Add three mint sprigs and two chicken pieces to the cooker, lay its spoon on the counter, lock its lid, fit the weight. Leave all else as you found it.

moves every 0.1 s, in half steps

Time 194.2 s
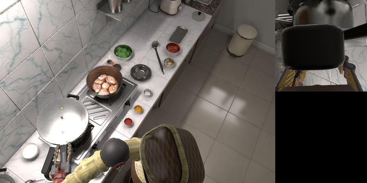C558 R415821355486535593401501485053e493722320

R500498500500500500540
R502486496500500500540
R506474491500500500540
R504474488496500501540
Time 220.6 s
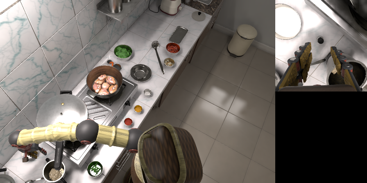C558 R370860358511599501598489514046e460750351

hold
hold
hold
hold
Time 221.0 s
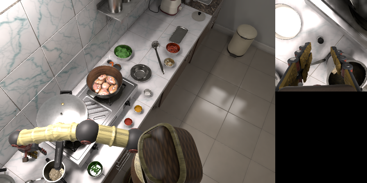C558 R370860358511599501598489514046e460750351

hold
hold
hold
hold
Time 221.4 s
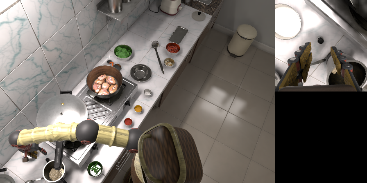C558 R370860358511599501598489514046e460750351

hold
hold
hold
hold
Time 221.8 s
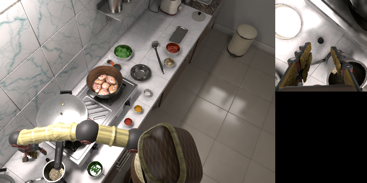C558 R370860358511599501598489514046e460750351

hold
hold
hold
hold
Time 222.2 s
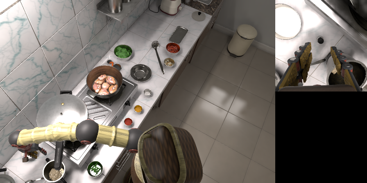C558 R370860358511599501598489514046e460750351

hold
R506524501
R508554501
R513576501
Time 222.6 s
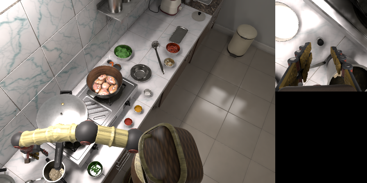C558 R371868358511599501598489514046e459753351

R510574500
R513576501
R510572500
R510562500
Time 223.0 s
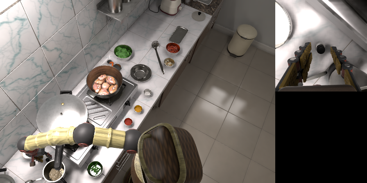C558 R373885358511599501598489514046e456760352

R508550501
R508540501
R507534503
R506518501
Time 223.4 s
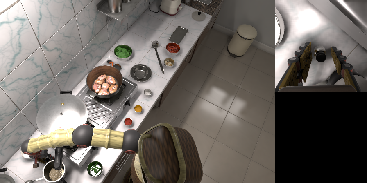C558 R373893358511599501598489514046e454765352

hold
hold
R503496500500500500470
hold
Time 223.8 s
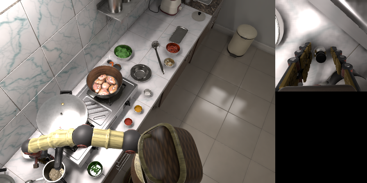C558 R373894358511599501598489514046e454766352

hold
hold
hold
hold
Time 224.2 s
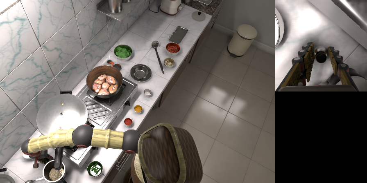C558 R373894358511599501598489514034e454766352

hold
hold
hold
hold
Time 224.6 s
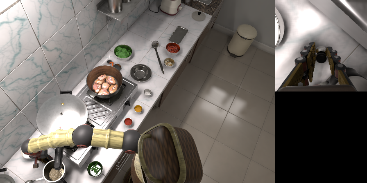C558 R373894358511599501598489514026e454766352

R503492500
R500464500
R497430500
R493404500
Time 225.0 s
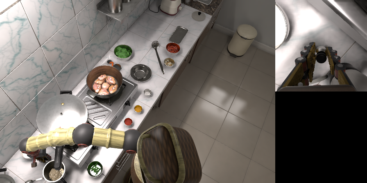C558 R373885358510599501599490514026e455762352

R494398499
R492398499
R492400499
R492400499
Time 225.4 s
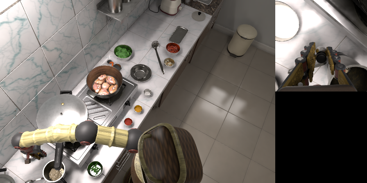C558 R370865357510599501599490514026e459753351

R492398499
R493398500
R494398499
R494400499
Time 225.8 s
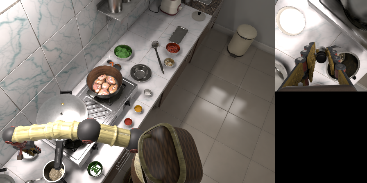C558 R369846357510599501599490514026e463746351

R494400499
R494412499
R497428500
R500458500
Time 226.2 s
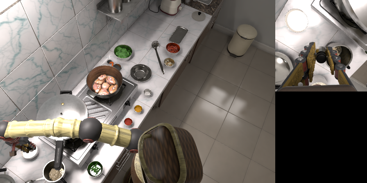C558 R367828357510599501599490514026e464743351

R501482502
hold
hold
hold
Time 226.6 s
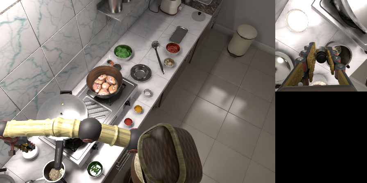C558 R366827357511599501598489514026e464743351

R506496501
hold
R508490504
R519468523500500503500
